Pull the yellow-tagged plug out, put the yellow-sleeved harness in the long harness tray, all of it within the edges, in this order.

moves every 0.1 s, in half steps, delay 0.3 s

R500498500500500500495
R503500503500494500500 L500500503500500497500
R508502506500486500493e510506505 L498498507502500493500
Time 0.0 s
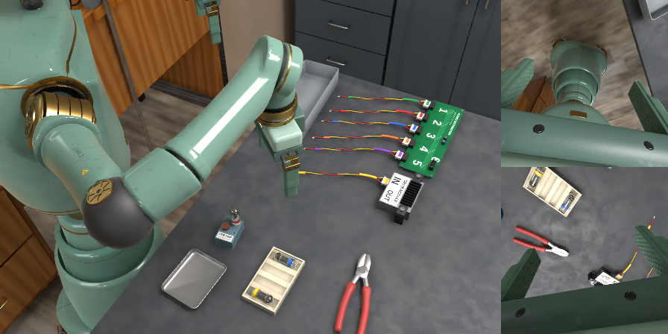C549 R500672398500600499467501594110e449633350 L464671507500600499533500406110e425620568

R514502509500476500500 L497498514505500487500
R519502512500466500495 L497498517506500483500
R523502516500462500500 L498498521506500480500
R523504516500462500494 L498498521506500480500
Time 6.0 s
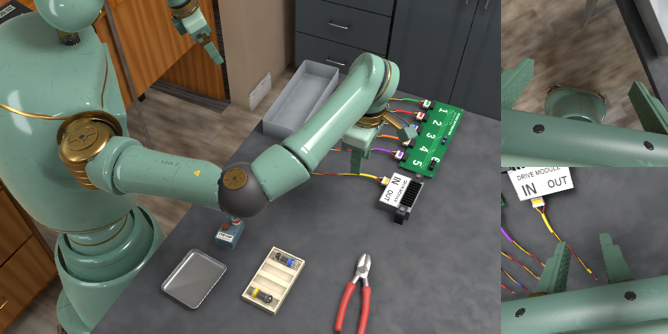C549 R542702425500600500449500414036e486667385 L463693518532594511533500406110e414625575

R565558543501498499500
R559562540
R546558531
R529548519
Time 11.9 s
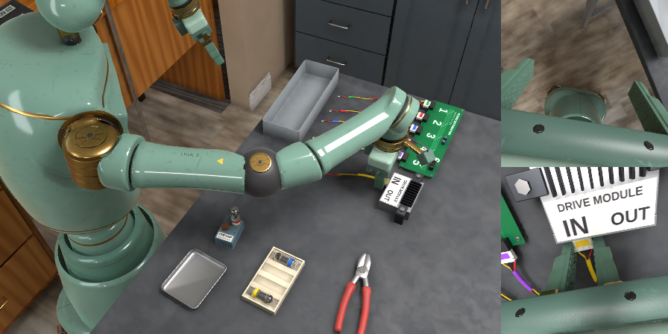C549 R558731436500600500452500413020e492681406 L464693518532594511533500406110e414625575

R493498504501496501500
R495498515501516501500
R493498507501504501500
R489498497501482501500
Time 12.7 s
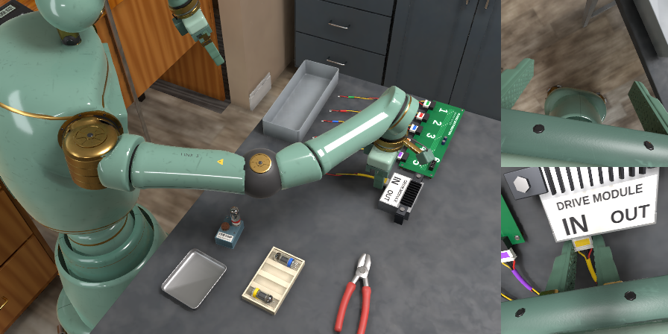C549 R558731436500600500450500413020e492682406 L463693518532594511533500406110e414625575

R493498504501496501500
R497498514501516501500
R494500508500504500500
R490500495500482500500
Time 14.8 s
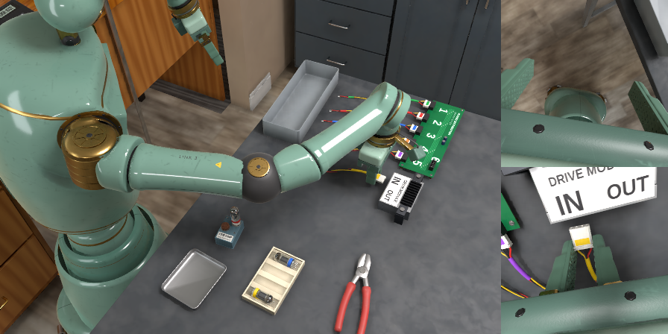C549 R554729439499600501444501417020e491681403 L463693518532594511533500406110e414625575

R483444514507536507500
R480446516508536509500
R478448518508536509500
R475450520508536506500
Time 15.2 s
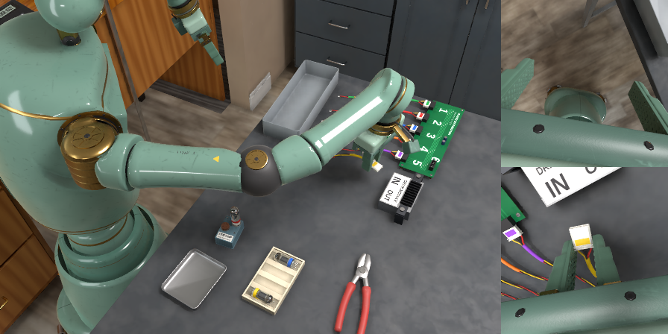C549 R551718442495600507426501433020e491675402 L463693518532594511533500406110e414625575

R472450523508536506500
R471452527508536506500
R469458529507536504500
R466464531508536503500
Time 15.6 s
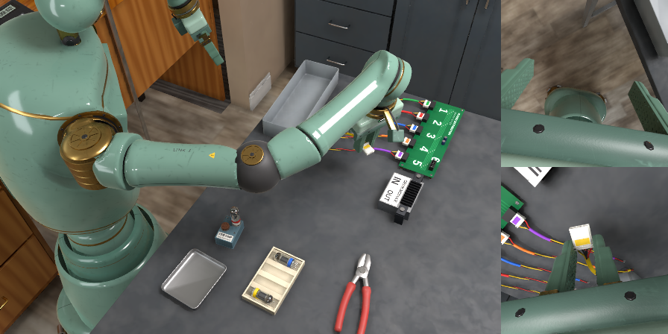C549 R546707446493599515411501455020e491670399 L463693518532594511533500406110e414625575

R463466534508536503500
R462472535506536503500
R462476538504536502500
R459482538504536502500
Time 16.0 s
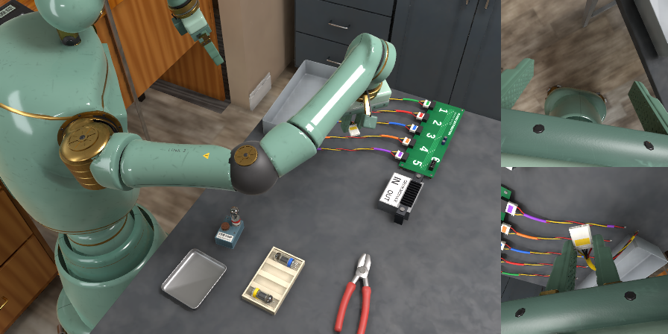C549 R539700453497598522402501481020e489666395 L463693518532594511533500406110e414625575

R458486540504536502500
R458490540503536500500
R458494540501536501500
R458496540501538501500
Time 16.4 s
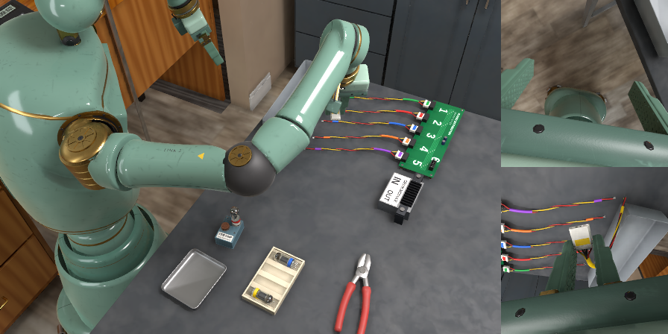C549 R531696461503597525400501508020e488662392 L463693518532594511533500406110e414625575

R456500538501538501500
R456502538500536500500
R458504537500536500500
R458506537500538500500
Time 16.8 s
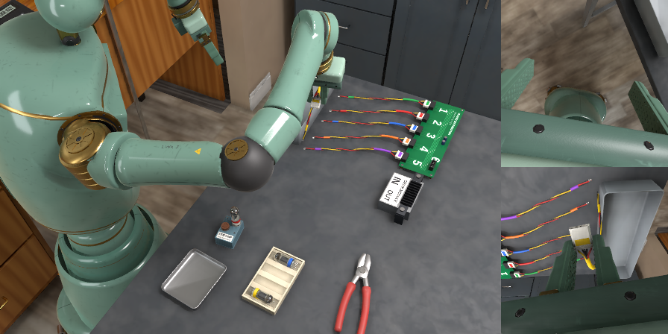C549 R522695469509597524406500535020e487659393 L463693518532594511533500406110e414625575

R458506537500536500500
R462506533500532500500
R468506527500528503500
R477504519501520501500
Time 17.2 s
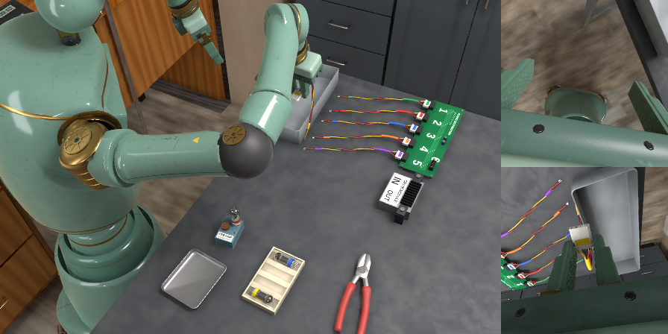C549 R513696477516597520419501559020e487654397 L463693518532594511533500406110e414625575

R483504514500514500500
R490500507500508500500
hold
hold
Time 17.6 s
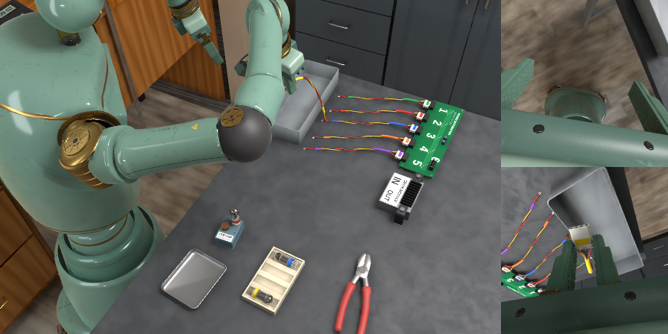C549 R508698482519597518430500572020e487650401 L463693518532594511533500406110e414625575

hold
R493488490
R488474481
R485452475
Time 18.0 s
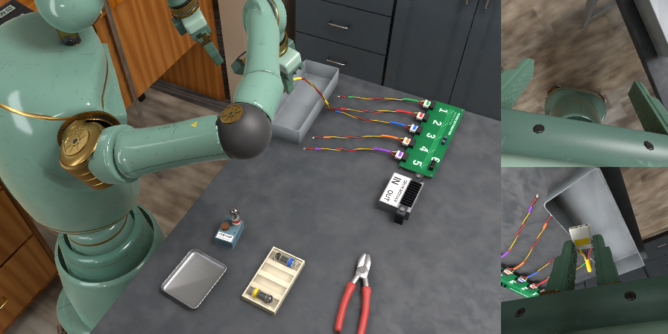C549 R507698482519597518431500572020e487650401 L463693518532594511533500406110e414625575

R488432478
R495420494
R503420509
R505436514
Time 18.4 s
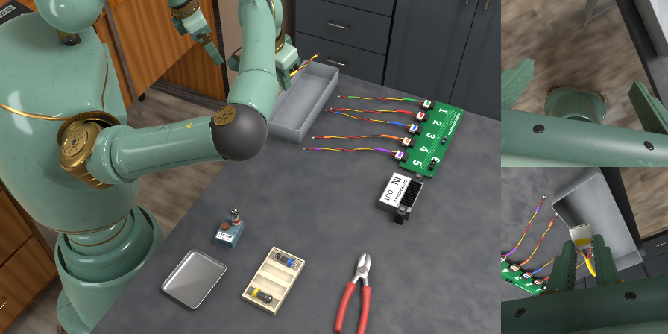C549 R505688478519597518431500572020e484645398 L463693518532594511533500406110e414625575

R507454513
R504476507
hold
hold
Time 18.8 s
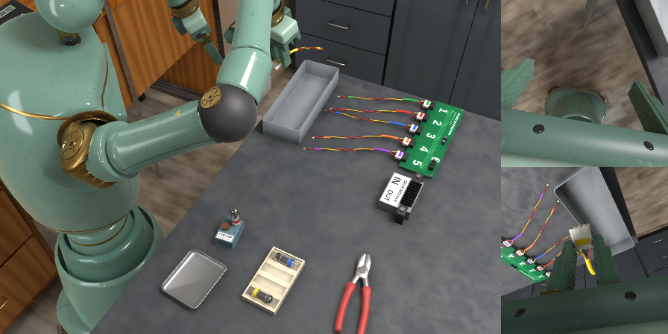C549 R506675480518597517431500572020e481638402 L463693518532594511533500406110e414625575

hold
hold
hold
hold
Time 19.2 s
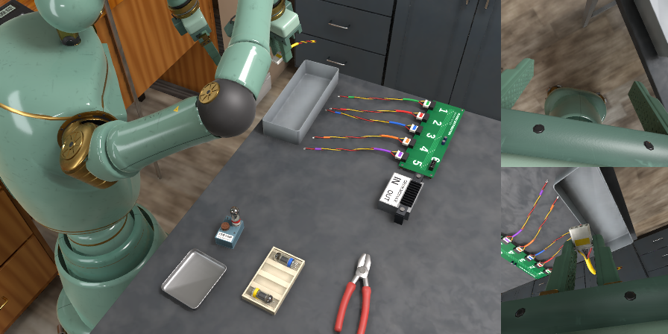C549 R506674481519597518431500572020e481638402 L463693518532594511533500406110e414625575

hold
hold
hold
hold
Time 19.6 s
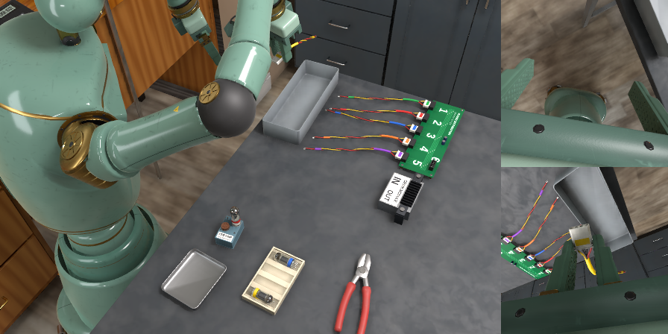C549 R506674481519597518431500572020e481638402 L463693518532594511533500406110e414625575

hold
hold
hold
hold
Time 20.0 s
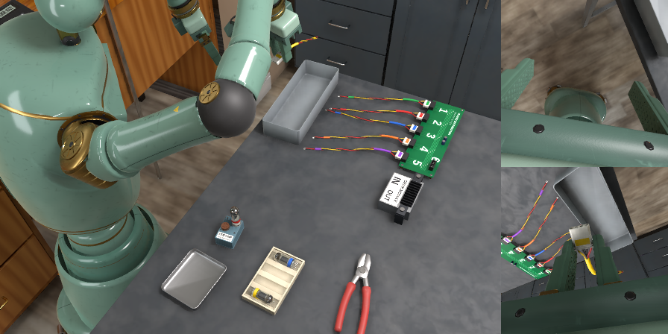C549 R506674481519597518431500572020e481638402 L463693518532594511533500406110e414625575

hold
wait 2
R499522501499500501500
R500546503496500504500
R501572504493498507500
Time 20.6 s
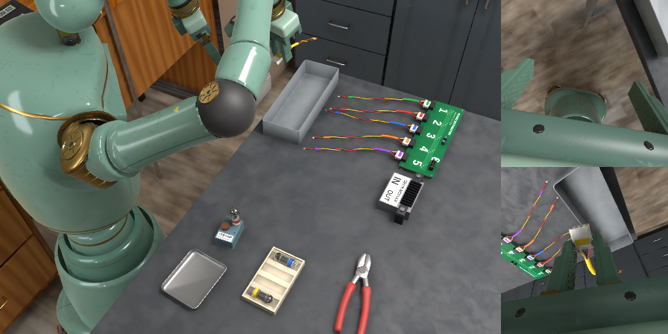C549 R506674481519597518431500572020e481638402 L463693518532594511533500406110e414625575

R501588504491498508500
R501596504491500511500
R501596504493500510500
R503598506494498505500
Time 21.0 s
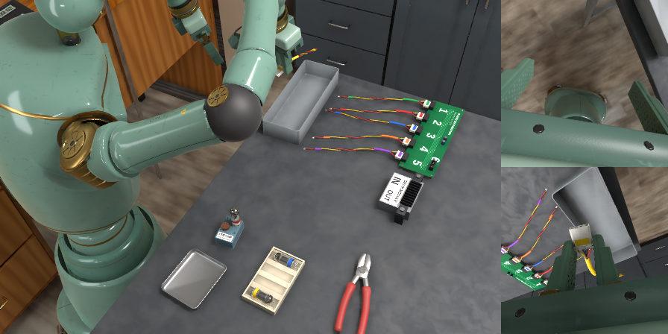C549 R507688482514598513430501572020e485644404 L463693518532594511533500406110e414625575

R503598506497498503500
R504596507
R504592504
R503580503
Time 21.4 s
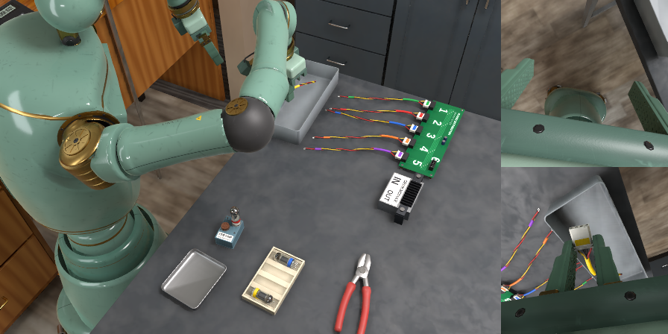C549 R507709483509599508430500571020e489654407 L463693518532594511533500406110e414625575

R501562501
R500542500
R499528501
R500516500
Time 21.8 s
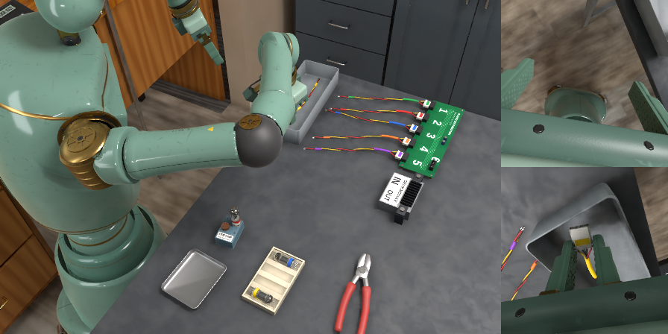C549 R508727484509599508430500571020e491665408 L463693518532594511533500406110e414625575

R500510500500500500518
hold
hold
hold
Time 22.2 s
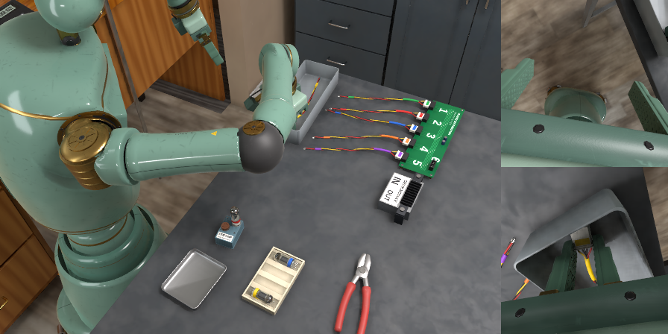C549 R508731484509599508430500571031e492667408 L463693518532594511533500406110e414625575

hold
hold
R497478497
R494452497
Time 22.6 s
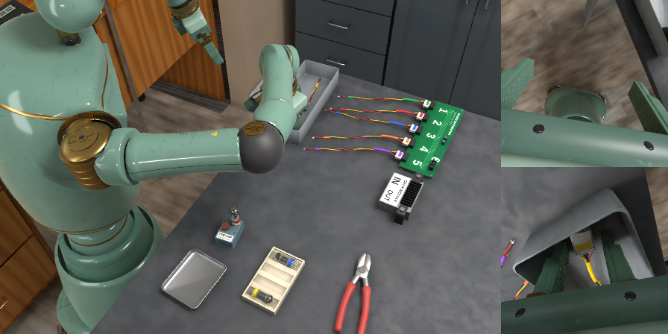C549 R508731484509599508430500571038e492667408 L463693518532594511533500406110e414625575

R493424496
R490404493
R481398485
R471406478500500500540
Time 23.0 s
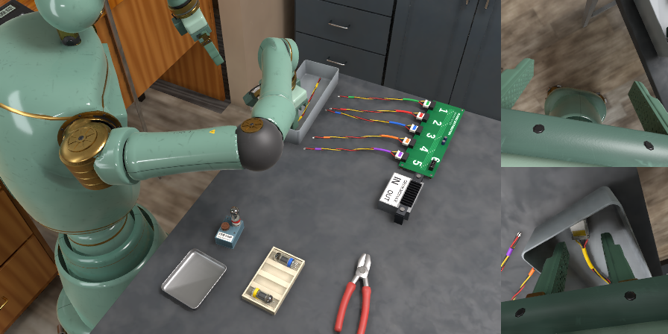C549 R508722483509599509430500571038e491662407 L463693518532594511533500406110e414625575

R470430476499500501540
R472456479499500501540
R483480488499500501532
hold
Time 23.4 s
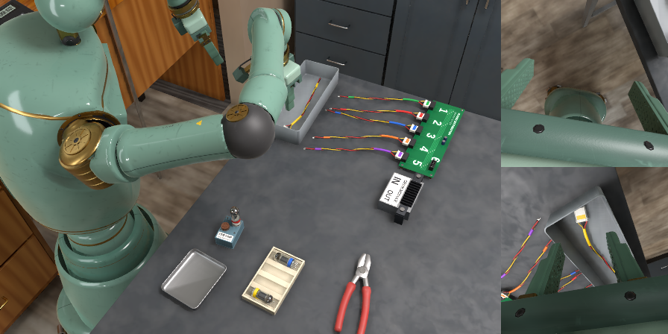C549 R504705480509599509430500571065e488653404 L463693518532594511533500406110e414625575

R499498501
hold
hold
hold
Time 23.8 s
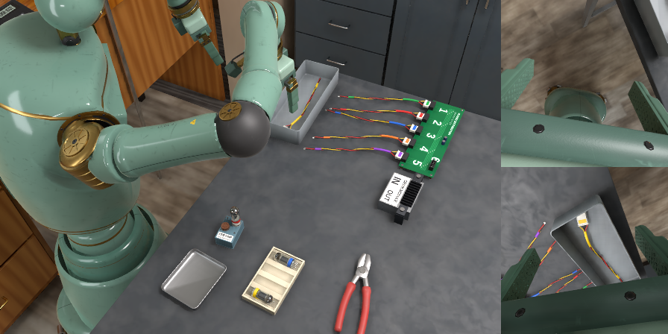C549 R501701478508599508430500571110e486649402 L463693518532594511533500406110e414625575

hold
hold
hold
hold
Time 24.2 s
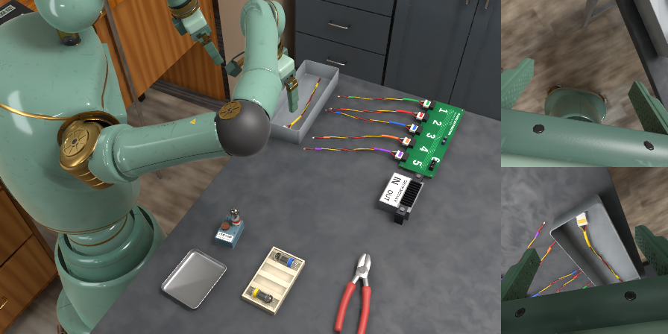C549 R501701478508599508430500571110e486649402 L463693518532594511533500406110e414625575

hold
hold
hold
hold
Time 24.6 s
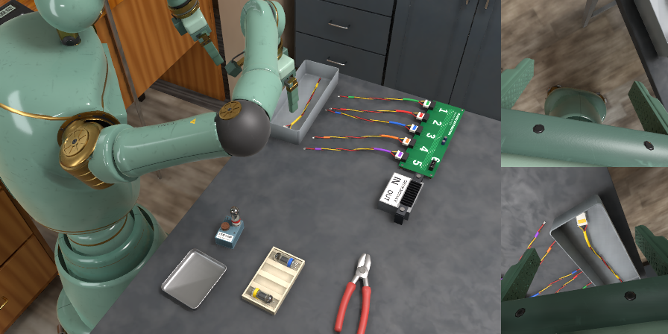C549 R501701478508599508430500571110e486649402 L463693518532594511533500406110e414625575

done
